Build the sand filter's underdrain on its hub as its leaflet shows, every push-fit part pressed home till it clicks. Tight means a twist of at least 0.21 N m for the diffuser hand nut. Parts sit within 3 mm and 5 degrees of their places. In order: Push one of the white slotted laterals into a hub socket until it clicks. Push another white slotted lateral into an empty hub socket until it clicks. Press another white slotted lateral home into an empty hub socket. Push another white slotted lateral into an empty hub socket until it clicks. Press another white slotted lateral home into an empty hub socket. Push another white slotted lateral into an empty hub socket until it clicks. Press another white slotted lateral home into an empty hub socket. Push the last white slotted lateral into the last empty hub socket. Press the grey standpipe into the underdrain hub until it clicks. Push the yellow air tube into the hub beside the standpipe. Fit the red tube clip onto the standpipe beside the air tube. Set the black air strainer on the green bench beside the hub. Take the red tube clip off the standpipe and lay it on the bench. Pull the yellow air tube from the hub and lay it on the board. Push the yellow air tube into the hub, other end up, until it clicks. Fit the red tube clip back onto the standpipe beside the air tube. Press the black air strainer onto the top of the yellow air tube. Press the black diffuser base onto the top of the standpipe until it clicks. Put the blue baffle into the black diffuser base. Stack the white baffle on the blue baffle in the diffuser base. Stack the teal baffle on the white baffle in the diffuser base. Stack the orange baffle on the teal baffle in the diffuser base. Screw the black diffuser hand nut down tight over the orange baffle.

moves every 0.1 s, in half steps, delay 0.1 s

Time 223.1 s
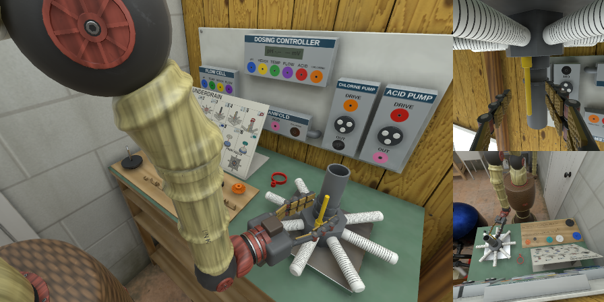C534 R552599341589502546454500589072e473495301

R484412492484502528500
R483398494478502540500
R479396498472502548500
R479398512470500552500
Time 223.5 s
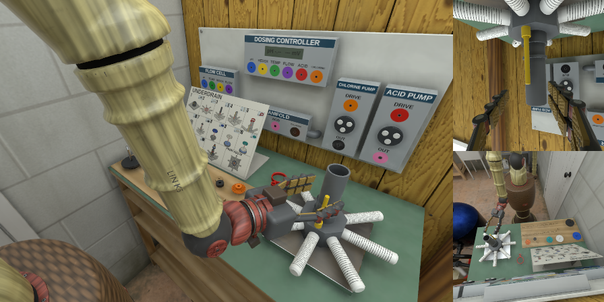C534 R549581340585530543454501589072e455463294

R477406529472498553500
R481438562472492553500
R486476591470484552500
R494522611468480551500
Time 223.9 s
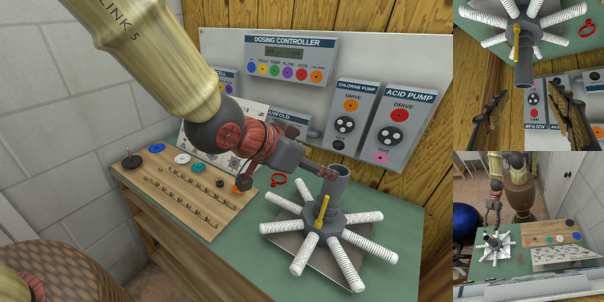C534 R545569351566566537449502586072e441444292

R500550614469480549500
R501568612468482547500
R499572611470482543500
R499574606472484538500
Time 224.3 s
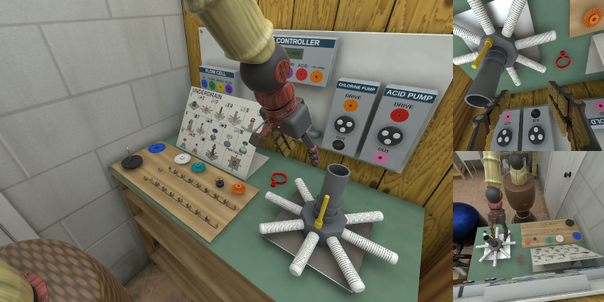C534 R545581374536590525438503578072e457449308

R500574605474484534500
R500574600477484529500
R501576597479486525500
R502582590482488522500
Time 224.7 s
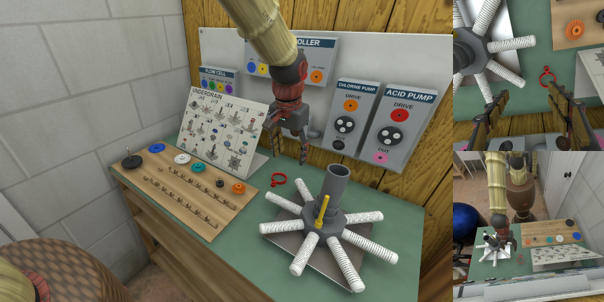C534 R546597394513599511429502571072e473467329

R501588588484488519500
R501592574488490514500
R500592558491492509500
R498576535
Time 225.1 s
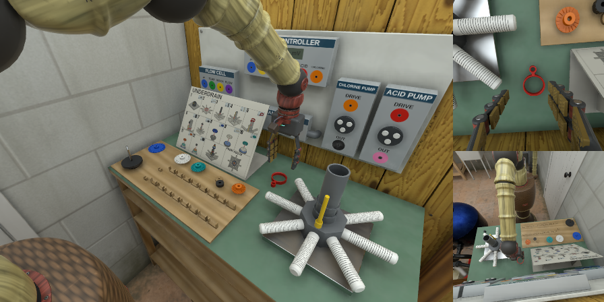C534 R547616410500600500424500565072e482491345

R497556516500496500500
R498528504
hold
R498498499
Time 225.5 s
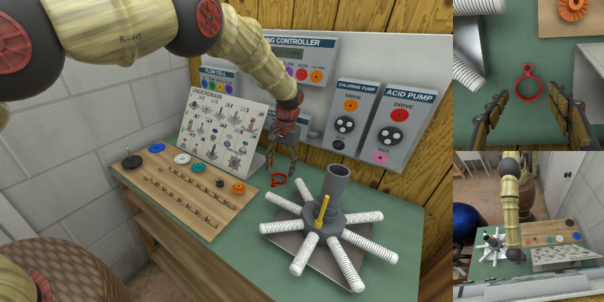C534 R546625412500600500423500564072e484498348

hold
hold
R499518502
R499540502
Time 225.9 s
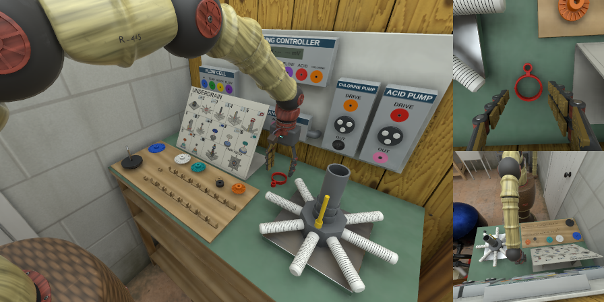C534 R547625413500600500423500564072e484499348

R498550499
R500538500
R498518499
hold
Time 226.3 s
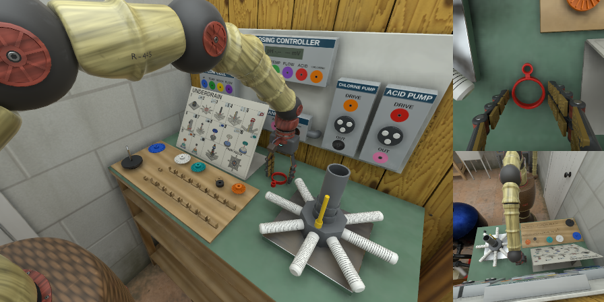C534 R547635413500600500423500564072e485506350

hold
hold
hold
R498496499500500500478
hold
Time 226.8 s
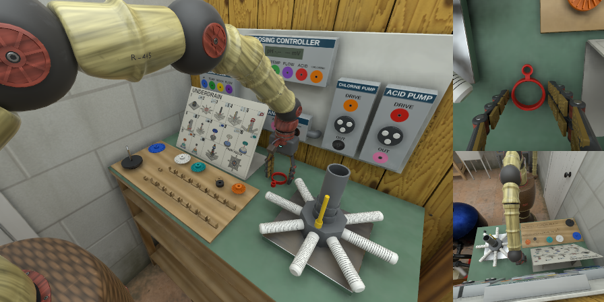C534 R547634413500600500423500564072e485506350

hold
hold
hold
hold
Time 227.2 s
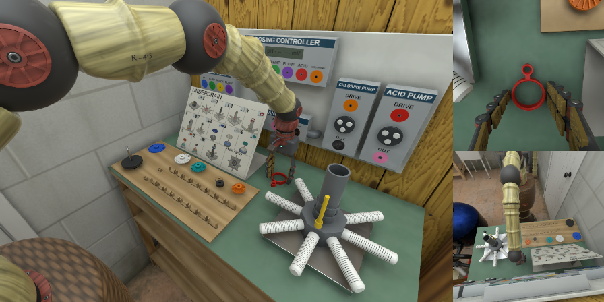C534 R547634413500600500423500564060e485506350

hold
hold
hold
hold
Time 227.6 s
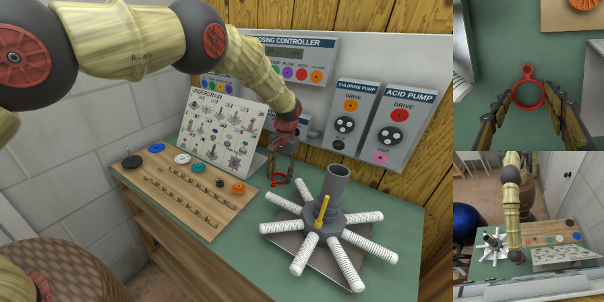C534 R547634413500600500423500564058e485506350

R498490499
R498480499
R496454498
R496426498
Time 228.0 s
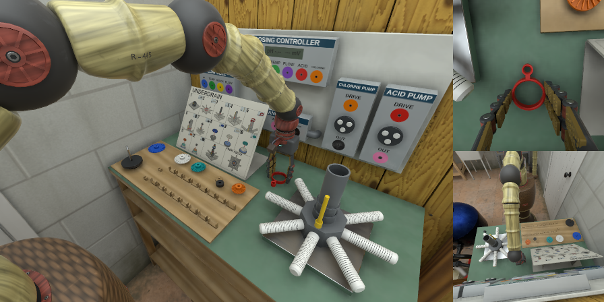C534 R547632413500600500423500564058e485503349

R498398495
R499380488
R503370477
R507370463
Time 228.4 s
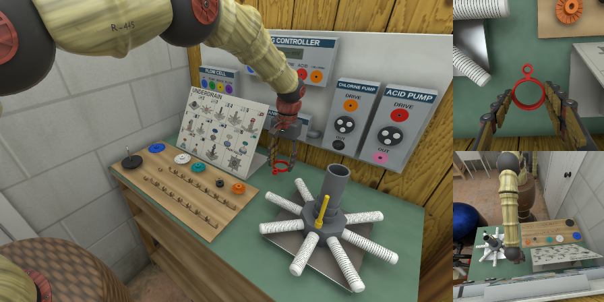C534 R547612412501600501423500564058e481488344

R512376448
R515386434
R518396418
R521408403
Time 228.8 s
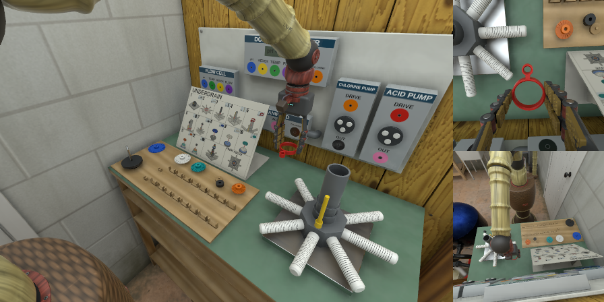C534 R550588401501600501423500564058e479472334

R525420394
R527432386
R527442382
R529448378
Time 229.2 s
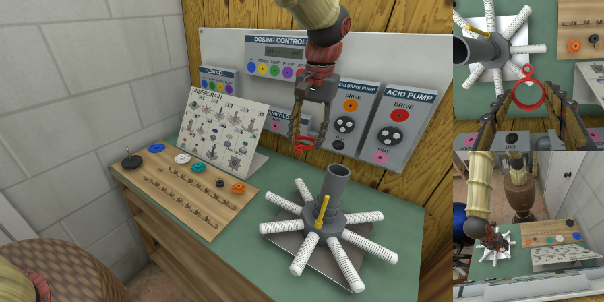C534 R556573380500600501423500564058e477460320

R529458383
R526470388
R520490410
R513510442
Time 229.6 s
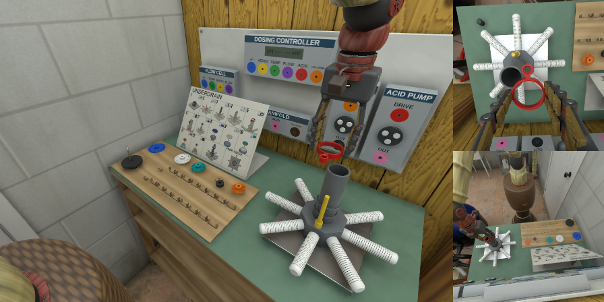C534 R562566357500600501423499564058e477454309

R505518471
R500512491
hold
hold
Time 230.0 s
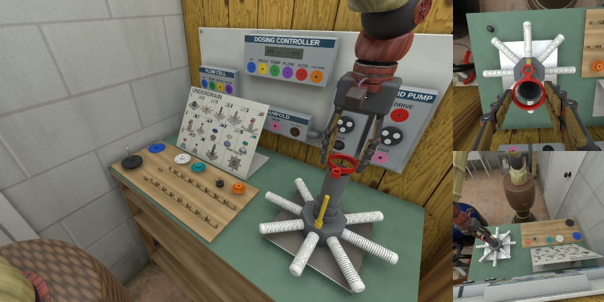C534 R563569352500600500423500564058e478455308

hold
hold
hold
R497508501497500501500
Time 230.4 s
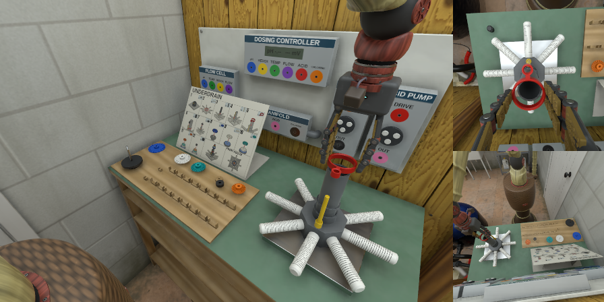C534 R563569352500600500423500564058e478455308

R496516504
R496520504
R497512501
R497510496
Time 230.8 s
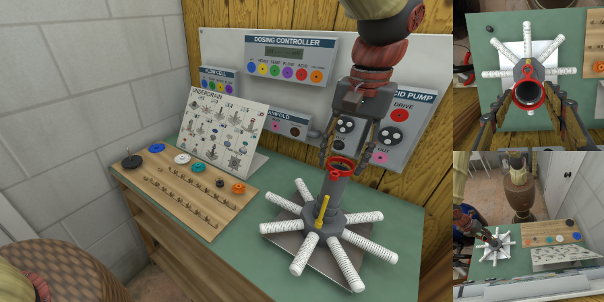C534 R563573352499600499423500564058e479457309

R497510496
hold
R496500500
hold
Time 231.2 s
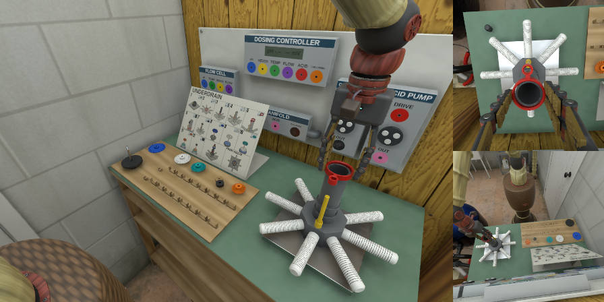C534 R563575352500600499423500564058e480458309

hold
hold
R498512499
R498530499
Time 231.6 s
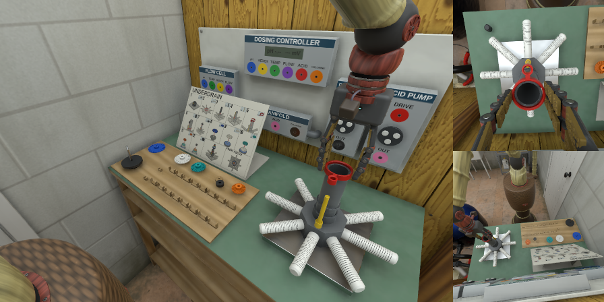C534 R563576352500600499423500564058e480458310

R496540498
R498534499
R496524498
R496516498
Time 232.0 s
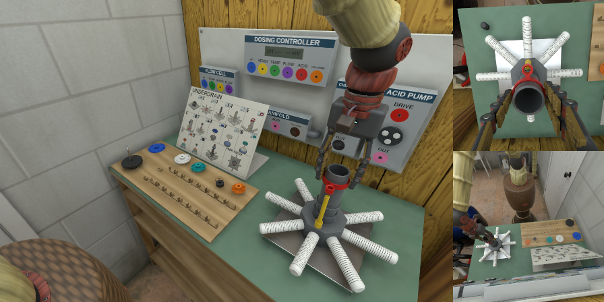C534 R563583352499600499423500564058e482461311

R496510498
R496508498
R496508500
R497510501
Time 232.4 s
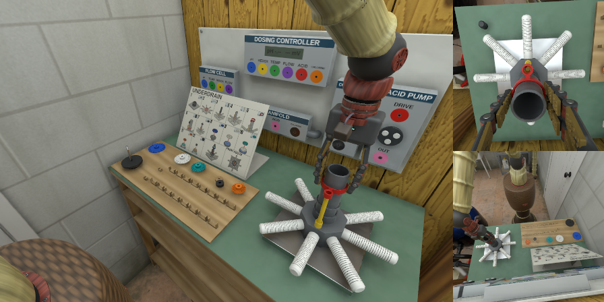C534 R563586352500600499423500564058e483462311

hold
R498500499
hold
hold
R496512498
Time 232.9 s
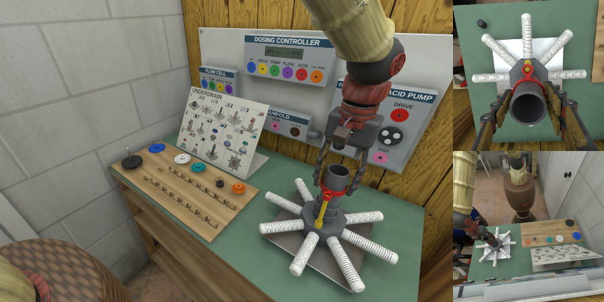C534 R563587352500600499423500564058e483463311

R496532498
R496546498
R496546498
R496536498
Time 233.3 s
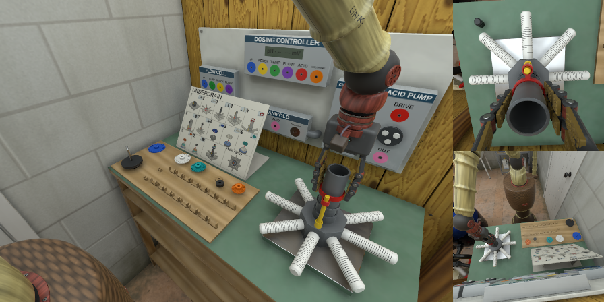C534 R563595352499600499423500564058e486467313

R496522498
R496508500
hold
hold
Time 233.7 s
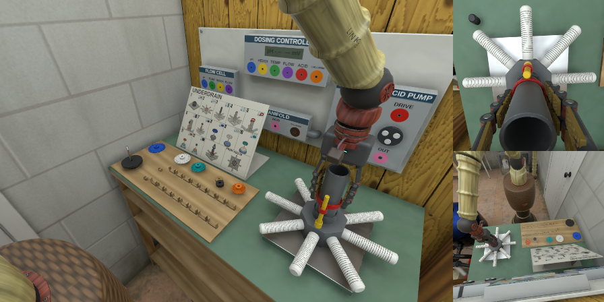C534 R563599352500600499423500564058e487468313

R496500498500500500510
hold
hold
hold
hold
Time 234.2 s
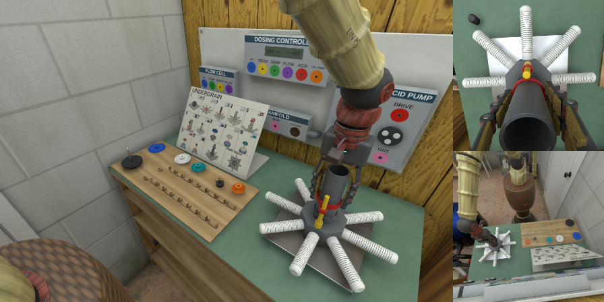C534 R563599352499600499423500564063e487469313

hold
R496486500
R498472499
R498448499
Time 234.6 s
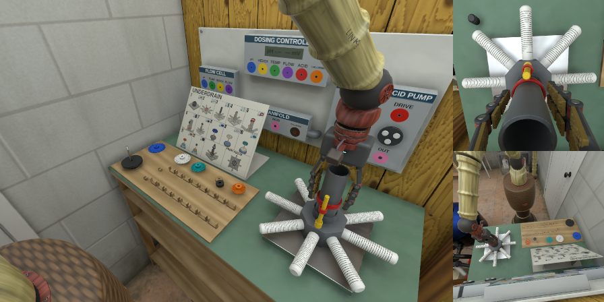C534 R563598352500600499423500564068e486467313

R498424499
R496404498
R496390498
R497386487
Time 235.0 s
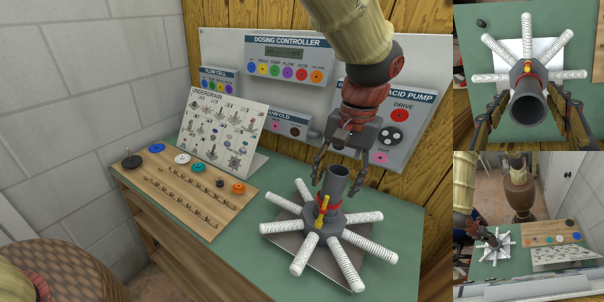C534 R563583352500600499423500564068e481459310

R498390468499504502500
R498424437499506502500
R498474405500506500500
R496524386500508500500
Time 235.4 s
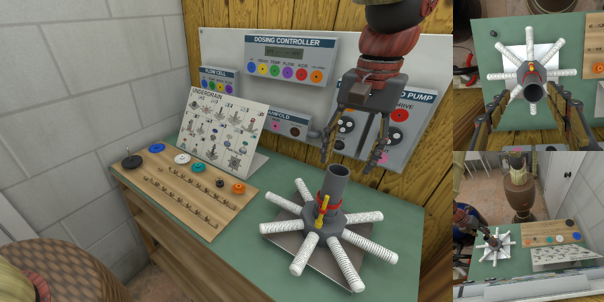C534 R563565344500600499425500566068e475451303

R497550385500508500500
R499560394500508500500
R498570401498506499500
R498574405498506499500
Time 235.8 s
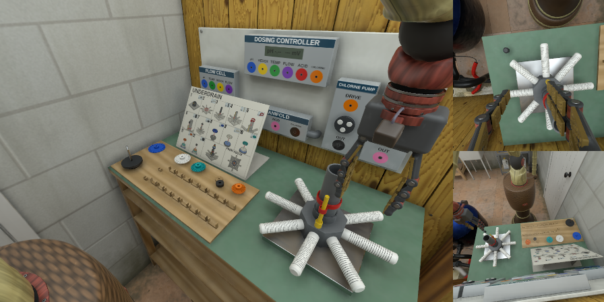C534 R563576322499600500428499570068e477452294

R497580407498508499500
R496586413500508500500
R497594425500508500500
R496598440498506499500
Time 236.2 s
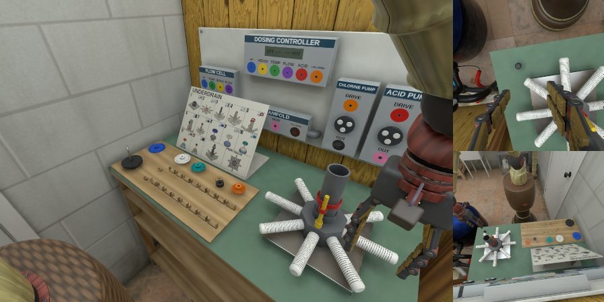C534 R563593304499600501432499573068e484459288

R498594459499506497500
R496578476499504497500
R496558489499504497500
R497532496
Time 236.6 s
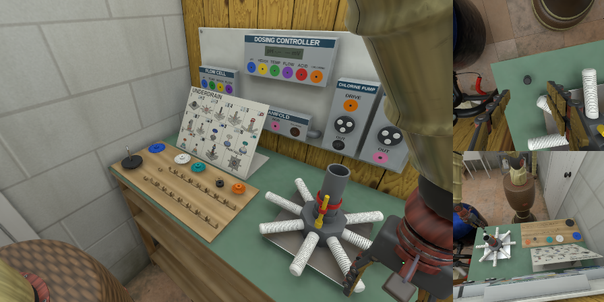C534 R563611296499600500435499576068e491467286

R496512498
R498498499
hold
hold
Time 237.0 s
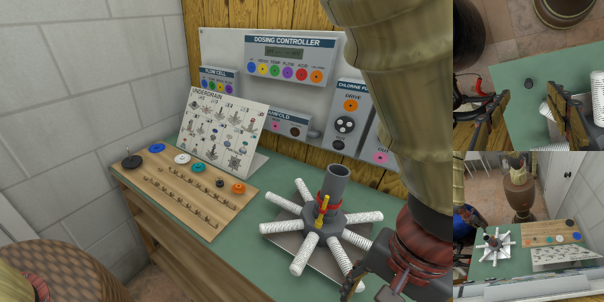C534 R563615296500600500435500576068e492468286

R498508499500500500466
R500520500
R499528502
R499528502
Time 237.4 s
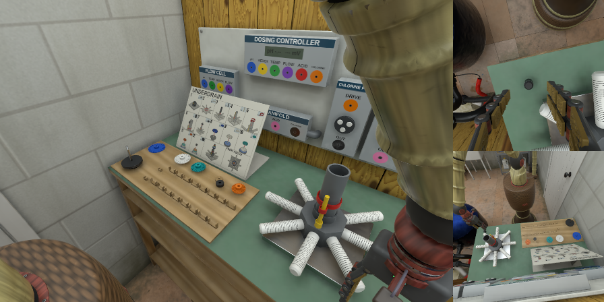C534 R563618296500600500435500576068e493471286

R497526501
R498526499
R498526499
R498528499
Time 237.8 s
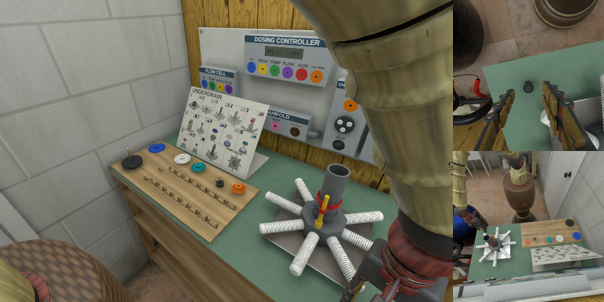C534 R564624296500600500435500576042e496475287

R497528501
R496530500
R498526499
R496524498
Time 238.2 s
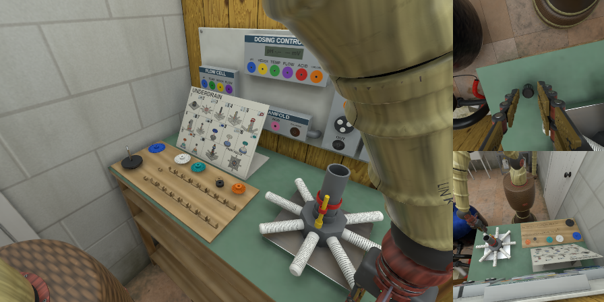C534 R564631296500600500435500576034e499479287

R498514499
hold
hold
hold
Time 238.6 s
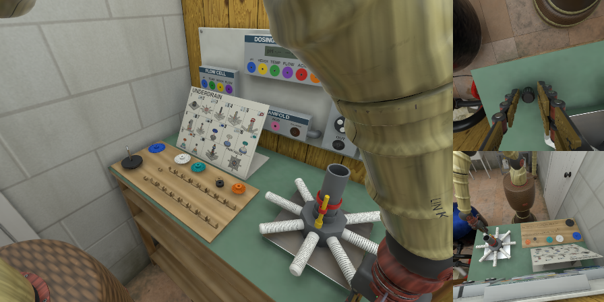C534 R564634296500600500435500576034e499481287

hold
R496496498500502500478
hold
hold
hold
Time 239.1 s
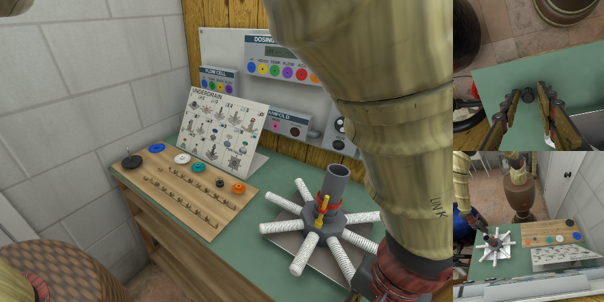C534 R563634296500600500436500577034e499481287

hold
hold
hold
hold
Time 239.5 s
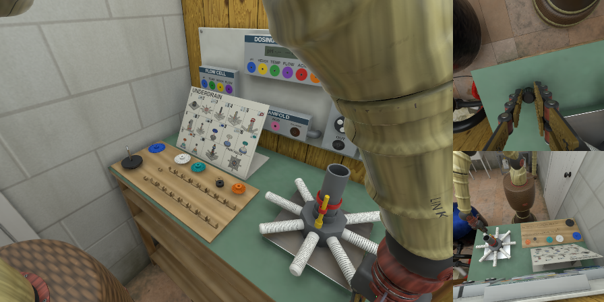C534 R563633296500600500436500577021e499481287

hold
hold
hold
hold
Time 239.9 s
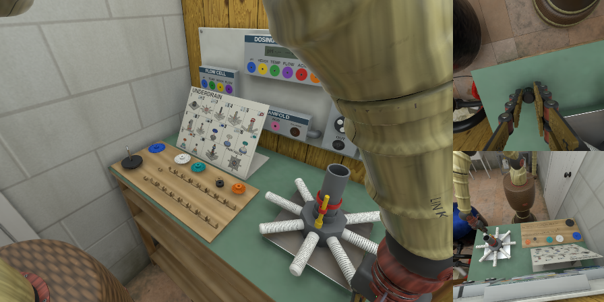C534 R563633296500600500436500577020e499481287

R498490499
R498478499
R498456499500496500500
R498428499500492500500
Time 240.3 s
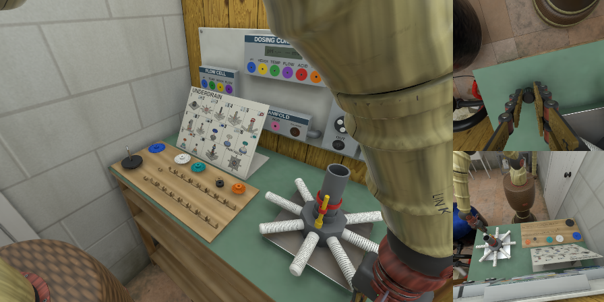C534 R564630296500600500435500576020e498478287

R497400501500486500500
R496380500500482500500
R496368503500478500500
R496364507499476502500
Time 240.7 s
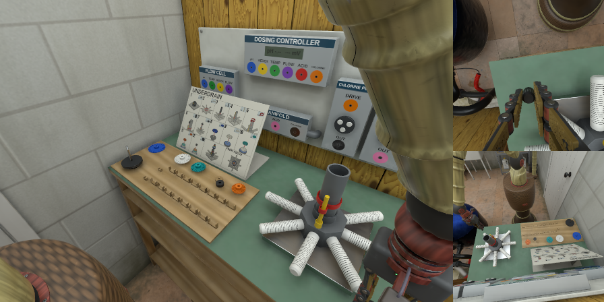C534 R563608296501600500427501568020e488464286

R494366521501476503500
R491372540501476503500
R487390567499476502500
R483414594499476502500
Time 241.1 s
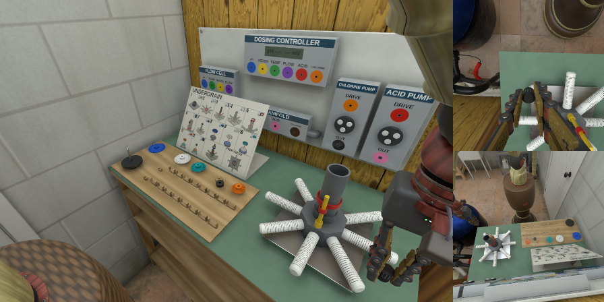C534 R562583304500600500416500555020e478452288

R479446615500476500500
R477476627500476500500
R476498626502476501500
R478508616502478501500
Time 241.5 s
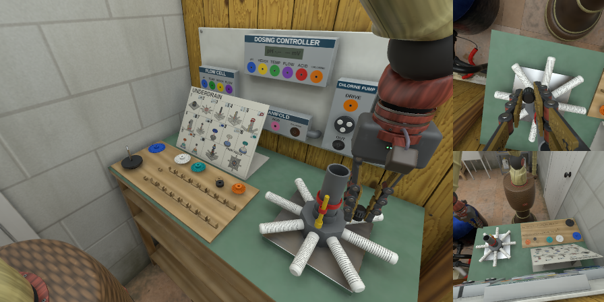C534 R558577328500600499408500540020e474451298

R481512593503482499500
R484518564503488499500
R490514533503492499500
R495508511
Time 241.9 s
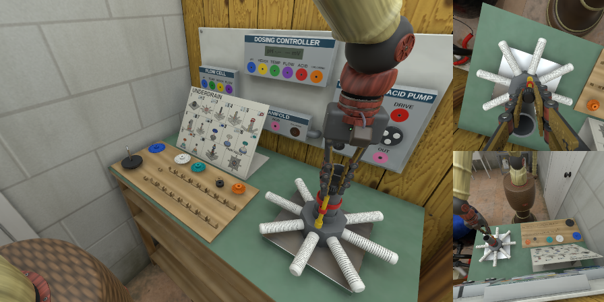C534 R555581343500600500405500531020e475454305

hold
hold
hold
R499508502499500502500
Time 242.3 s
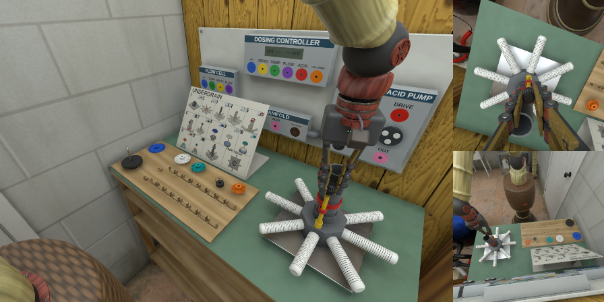C534 R555581343500600500405500530020e475454305

R501518503
R499520502499500502500
R500510500
R496508498
